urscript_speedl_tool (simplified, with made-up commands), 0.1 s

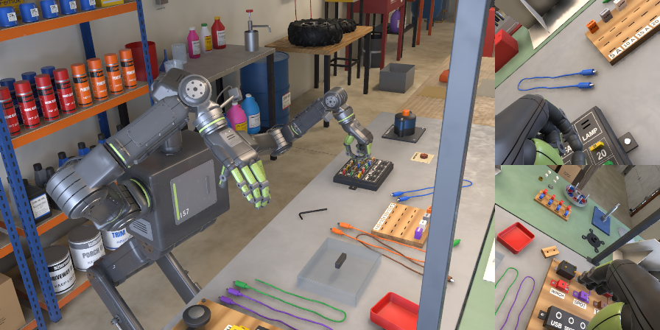R -35 491 894, 0 100 0, 76 0 -65, 96, tips 15 -12 123, 21 106 124, 4 106 125, -13 107 122, -28 104 102. L 330 730 1505, -7 100 4, -85 -7 53, 0, tips 17 -38 108, 19 -52 109, 7 -43 70, -10 -41 61, -22 -40 55. Base. Camera 1676, -2 44 90, 100 5 0

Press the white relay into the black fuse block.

right: speedl(in_tool([0.000, 0.000, 0.000, 0.00, 0.00, 0.00]), a=5)
right: rq_move(0)
right: set_thumb([0.000, 0.000, 0.000])
right: set_index([0.000, 0.000, 0.000])
right: set_middle([0.000, 0.000, 0.000])
right: set_ring([0.000, 0.000, 0.000])
right: set_little([0.000, 0.000, 0.000])
left: speedl(in_tool([0.000, 0.000, 0.000, 0.00, 0.00, 0.00]), a=5)
left: rq_move(99)
left: set_thumb([-0.016, 0.166, 0.020])
left: set_index([0.018, -0.141, 0.009])
left: set_middle([-0.011, -0.240, 0.189])
left: set_ring([0.000, 0.000, 0.000])
left: set_little([0.003, 0.000, 0.015])
set_base([0.000, 0.000, 0.00])
